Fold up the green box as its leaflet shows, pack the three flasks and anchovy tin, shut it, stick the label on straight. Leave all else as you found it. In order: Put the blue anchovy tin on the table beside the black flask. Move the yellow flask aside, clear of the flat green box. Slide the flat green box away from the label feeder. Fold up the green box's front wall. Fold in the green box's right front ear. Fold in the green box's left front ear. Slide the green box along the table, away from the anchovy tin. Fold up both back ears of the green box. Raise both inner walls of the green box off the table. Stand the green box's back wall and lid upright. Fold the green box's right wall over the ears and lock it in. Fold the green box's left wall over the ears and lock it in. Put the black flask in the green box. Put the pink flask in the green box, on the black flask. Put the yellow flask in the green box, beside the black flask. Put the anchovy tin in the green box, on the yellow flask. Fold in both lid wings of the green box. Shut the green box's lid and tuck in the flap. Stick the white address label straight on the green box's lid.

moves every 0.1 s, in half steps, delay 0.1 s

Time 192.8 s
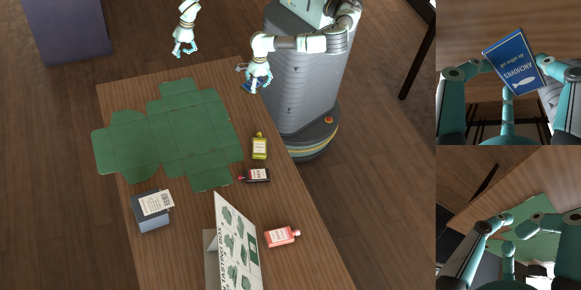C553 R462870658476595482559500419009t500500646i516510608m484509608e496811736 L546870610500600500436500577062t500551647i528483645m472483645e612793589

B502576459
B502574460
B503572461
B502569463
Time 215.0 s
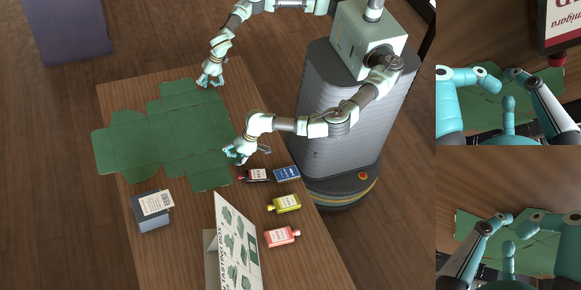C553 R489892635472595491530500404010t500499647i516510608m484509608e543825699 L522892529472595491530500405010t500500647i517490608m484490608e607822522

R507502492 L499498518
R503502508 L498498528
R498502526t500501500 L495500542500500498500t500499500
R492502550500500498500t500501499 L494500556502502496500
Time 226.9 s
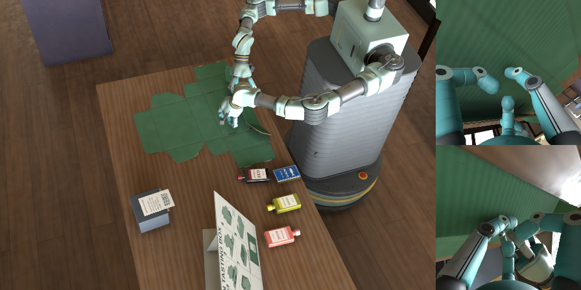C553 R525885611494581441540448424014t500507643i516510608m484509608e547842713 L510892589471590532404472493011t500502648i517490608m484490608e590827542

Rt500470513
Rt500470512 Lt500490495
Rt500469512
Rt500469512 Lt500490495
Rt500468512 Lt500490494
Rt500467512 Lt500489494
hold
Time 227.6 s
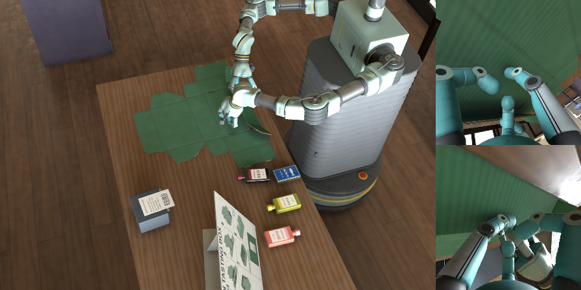C553 R526884611494581441540448425012t500504645i516510608m484509608e547842713 L510892589471590532404472493010t500501647i517490608m484490608e590828542

Rt500467511
Rt500466511
Rt500465511 Lt500491495
R494518498t500465512
R510500505506502500500t500465512
R529478510510504503500t500465512
R551464518518506505500
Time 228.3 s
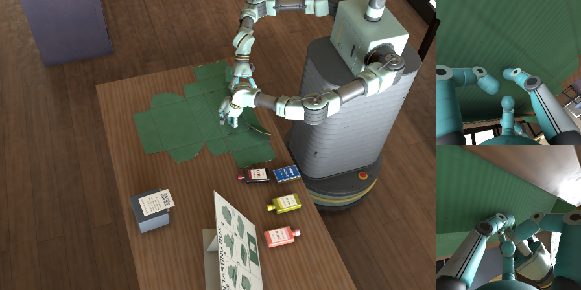C553 R526884610494581441541448425010t500501646i516510608m484509608e547841712 L510892589471590532404472493010t500499646i517490608m484490608e590828542

R569458521523508512500t500471508 Lt500493496
R580462524527510518500t500478505
R591470523526512524500t500487502
R599482523526512526500t500496500e489440461 Lt500495498
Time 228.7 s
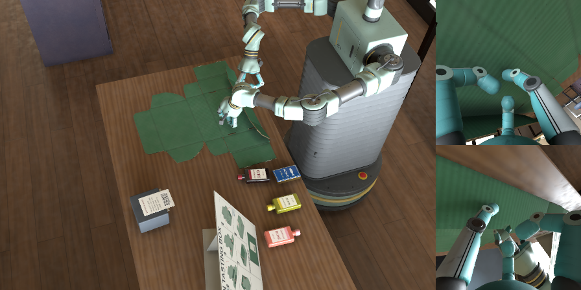C553 R534879614488586450540458418029t500471656i516510608m484509608e546834713 L509892590471590532404472493011t500497645i517490608m484490608e590827542

R599494523522510526500t500510498e489444453 Lt500496498
R575498520517508517500t500524495e491458461
Rt500524494 Lt500496499
Rt500517494 Lt500497499
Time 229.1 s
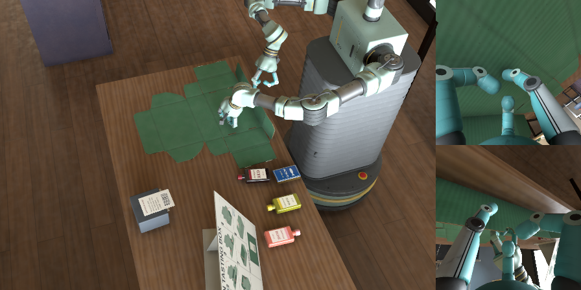C553 R549877617473588462540474412025t500476655i516510608m484509608e544825707 L510892589471590532404472493011t500498645i517490608m484490608e590827542

Rt500513494 Lt500497499
Rt500509496 Lt500498499
hold
R493494518 L510510501
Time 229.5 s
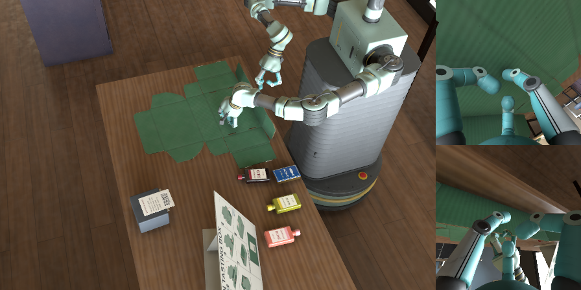C553 R550877618472589464539476411011t500497648i516510608m484509608e544824705 L510892589471590532404472493011t500498645i517490608m484490608e590828542

R478484553504500496500t500501499 L510486501t500499500
R463474590508500495500 L510454501
R454468611511500493500 L508418501
R453464621511500493500 L506388500500496500500t500501501
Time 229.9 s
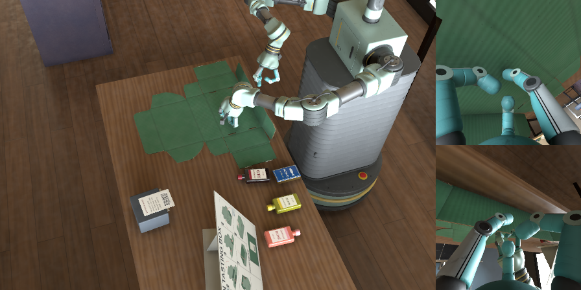C553 R548876624473590466538477411009t500500647i516510608m484509608e545823712 L511891589473591532404474493011t500498646i517490608m484490608e590826542

R453464623511500491500e541470617 L510384503500492498500t500503501
R451464623511500491500 L516402501502484494500
R449464621511500491500 L524430502507474488500
R459472599509500493500 L532460500509464485500
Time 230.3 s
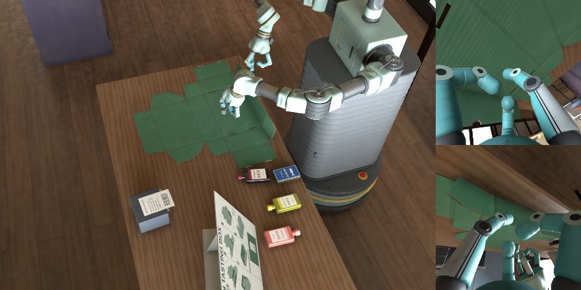C553 R540870643477593471538481409009t500500646i516510608m484509608e551818731 L511874590473591531404475489010t500499646i517490608m484490608e591816541

R475482564 L538480499509458483500
R490490529 L540490499509454481500
L542494499509454481500
R502496500502500500500 L542494499509452481500
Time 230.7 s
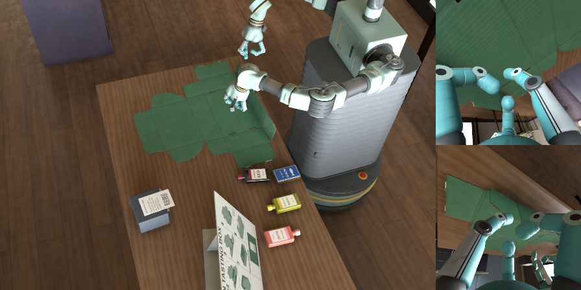C553 R534867656480594474537482409009t500500646i516510608m484509608e557816741 L516869590474592530406484469010t500500647i517490608m484490608e594812538

R502498500 L542494499509452481500
L540494499509452481500
L540496499509452481500
L540496499509452483500
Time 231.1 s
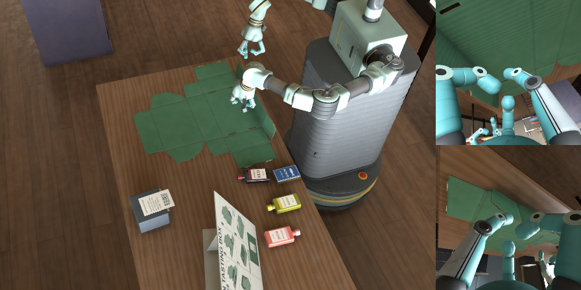C553 R534867656480595474537483409009t500500646i516510608m484509608e557816741 L522869590476593528417496445010t500500647i517490608m484490608e596810535

L542496501509452483500
L542494501507452482500
L542494501507452482500
L540494501507452482500
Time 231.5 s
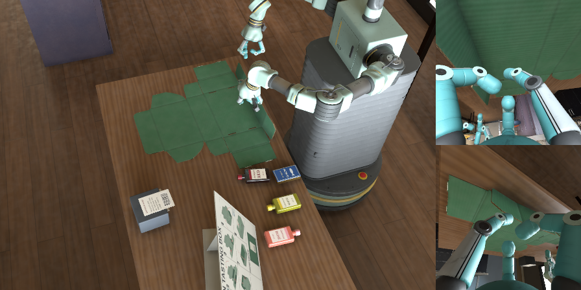C553 R534867657480595474537483409009t500500646i516510608m484509608e557816741 L529869590478594527434506425010t500500647i517490608m484490608e599810532

L540494501507452482500
L540494499507450482500
L542494499507450482500
L542494499507450482500e511490491
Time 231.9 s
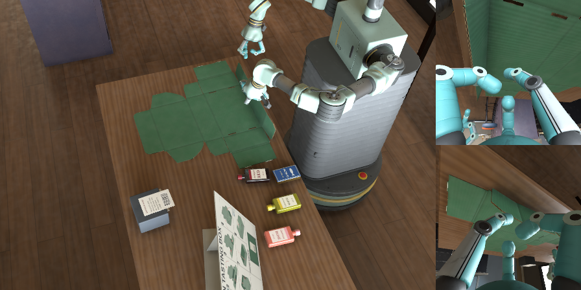C553 R534867657480595474537483409009t500500646i516510608m484509608e557816741 L535868590480595525456514411010t500500647i517490608m484490608e601809530

L542494501507450482500
L540494499505450484500
L540494501505450484500
L540496499505452484500
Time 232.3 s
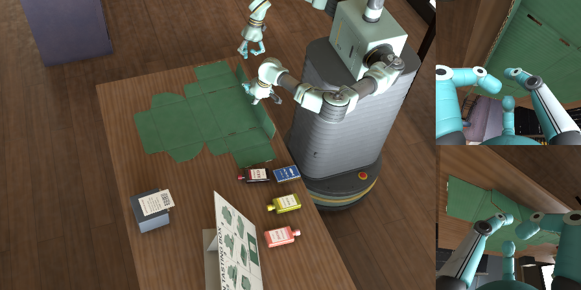C553 R534867656480595474537483409009t500500646i516510608m484509608e557816741 L541868590482596523484521404010t500500647i517490608m484490608e603807528

L540496501505452484500
L540496499505450484500
L540494499505450486500
L534494501505458488500
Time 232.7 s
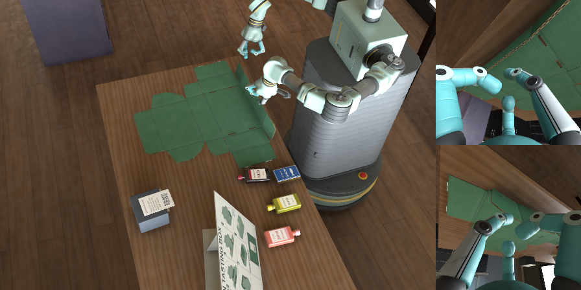C553 R534867656480595474537483409009t500500646i516510608m484509608e557816741 L547867590484596521515524404010t500500647i517490608m484490608e605806526

L524496500503472492500
hold
L506498500
hold
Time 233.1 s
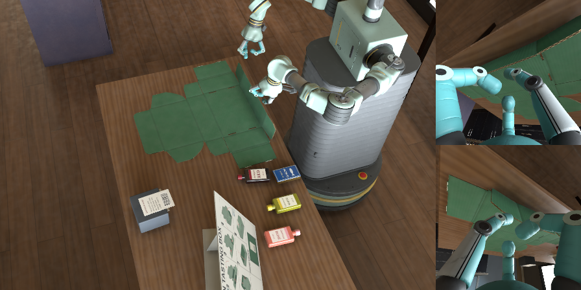C553 R534867656480595474537483409009t500500646i516510608m484509608e557816741 L551867590485597520531524408010t500500647i517490608m484490608e606806525

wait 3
L502498498
R504496500
hold
L504498498
L504498498
hold
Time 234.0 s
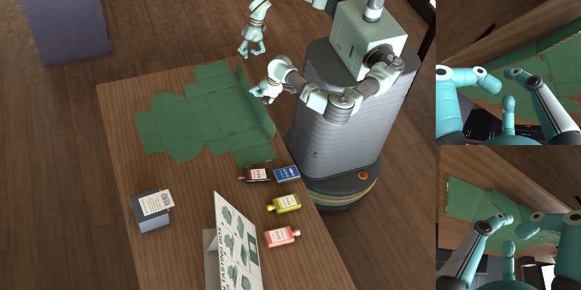C553 R535867657480595474537483409009t500500646i516510608m484509608e557816741 L551867590485597520531524408010t500500647i517490608m484490608e606806525

hold
L498516498
L494534498
L492542495
L492536497
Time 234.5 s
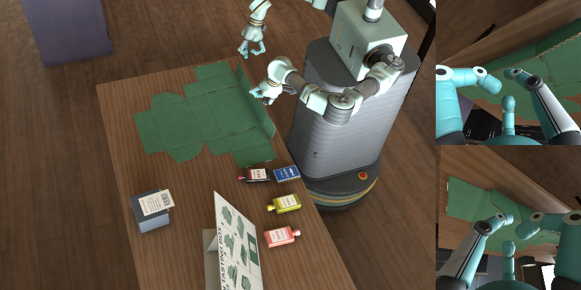C553 R535867657480595474537483409009t500500646i516510608m484509608e557816741 L551869589485597520531524408010t500500647i517490608m484490608e606808525

L492522495
L490512495
L486508495t500503502
L484508497
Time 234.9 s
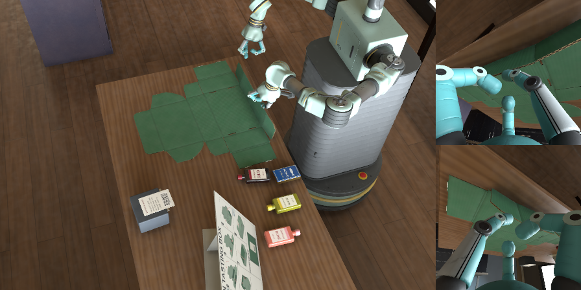C553 R535867657480595474537483409009t500500646i516510608m484509608e557816741 L549873588485597520531524408012t500496644i517490608m484490608e605810525

R500498498 L482506497t500506504
L484506497
Lt500507505
Lt500508505
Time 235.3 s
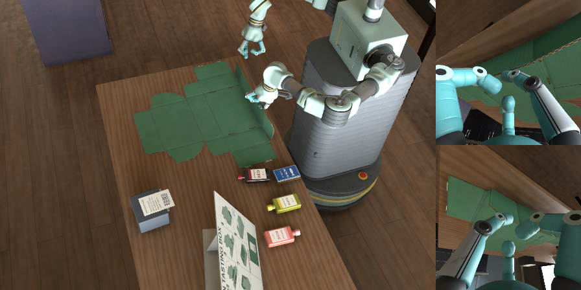C553 R535867656480595474537483409009t500500646i516510608m484509608e556816741 L547873587485597520531524408013t500495643i517490608m484490608e605811525

L500508502t500509506
Lt500511507
Lt500512507
Lt500513507
R498516500 Lt500514508
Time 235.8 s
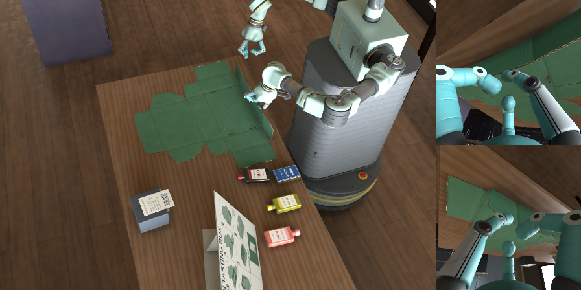C553 R535867656480595474537483409009t500500646i516510608m484509608e556816741 L546873587485597521531524408013t500495644i517490608m484490608e604811526

R492546497 Lt500515508
R482568495 Lt500516508
R469570488 Lt500516508
R453552482498500498500 Lt500517508
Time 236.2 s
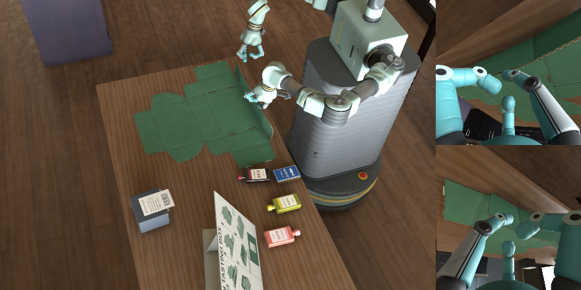C553 R533874656480595475537483409009t500500646i516510608m484509608e556819740 L546872587485597521531525408012t500496645i517490608m484490608e604810526

R440530475496498496500 Lt500518508
R432512469493496491500 Lt500518509
R429502463489496487500 Lt500518509
R433498453487496483500 Lt500519509
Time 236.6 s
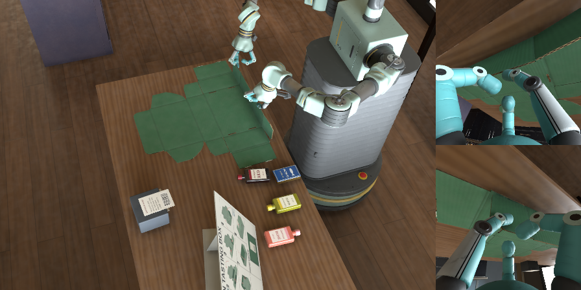C553 R524879652484595472538480410009t500500646i516510608m484509608e554823737 L546872588485597521531525408011t500497645i517490608m484490608e604810526

R442496442485496481500
R459496431486496479500 Lt500520509
R476496422486496479500t500500501
R494498419490498479500 Lt500521509
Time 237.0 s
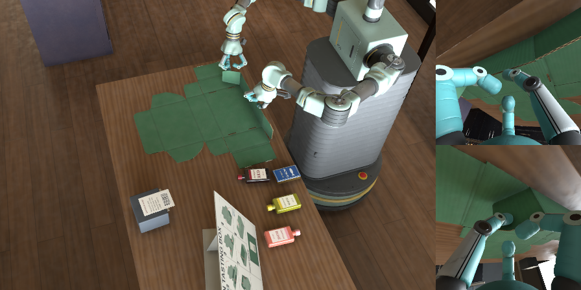C553 R515879643495594465537469412010t500499646i516510608m484509608e550826728 L545872588484597521531525408011t500497645i517490608m484490608e604810526

R512498419496498478500t500501500
R530498424502500476500e480494424 Lt500522509
R547498433506500476500t500502499e483494431
R556498446508500477500e488492445 Lt500523509
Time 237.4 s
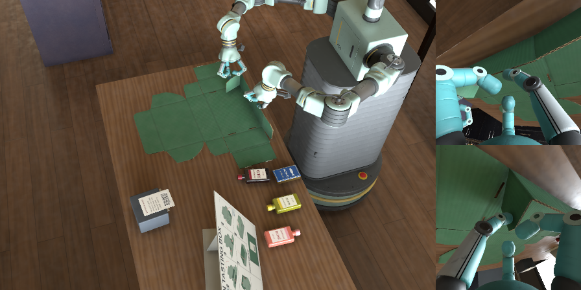C553 R517879631507593463533463413010t500499647i516510608m484509608e546827717 L545872588484597521531525408011t500498646i517490608m484490608e604810526

R563498461508500479500e491498457
R558500474507500481500 Lt500523509
R549498486505500484500
R533498492t500501499
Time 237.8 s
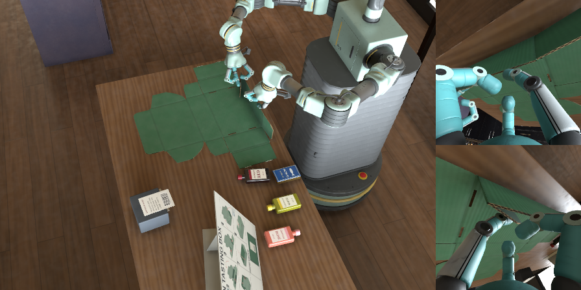C553 R526879625517593466529463412009t500500647i516510608m484509608e545826710 L546872588485597521531525408011t500498646i517490608m484490608e604811526

R520498496502500494500 Lt500524510
R508498499
hold
R492498501498500504500
